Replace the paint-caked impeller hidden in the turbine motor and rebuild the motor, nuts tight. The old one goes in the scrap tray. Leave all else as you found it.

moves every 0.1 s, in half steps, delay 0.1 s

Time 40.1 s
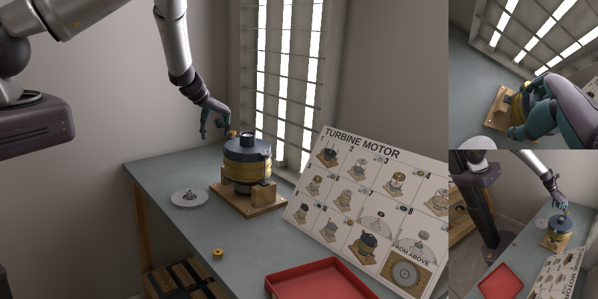C522 R494592513500600501591500542045t515503625i516583626m506544574r490540566l478539560e469478436

R538500497i499513499
R526500513i500515499
R507500524i501510499
R489498528i501504500
R475498527i501500500
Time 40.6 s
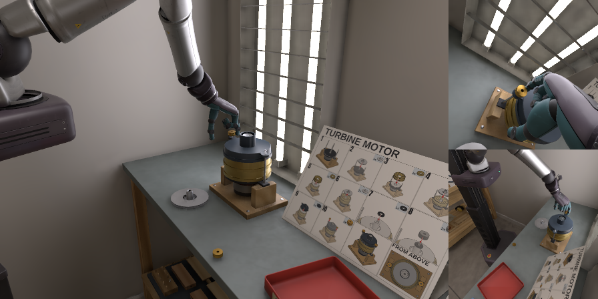C522 R500593513500600500591500542052t515503625i514597624m506544574r490540566l478539560e470479435

R467498523i501497501
R462498513i501494501
R464498501i500491502
R477498483i499490501
R493498474i498492501
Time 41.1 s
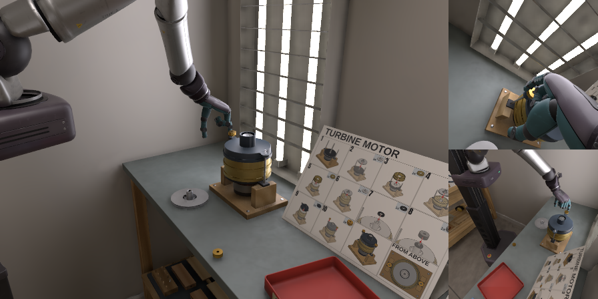C522 R493592517500600501591500542050t515503625i517594625m506544574r490540566l478539560e468479439

R509500466i499495500
R523500467e507500476
R535500471i499502499e509504476
R539500481i498506499e509508482
R536500497i498510499
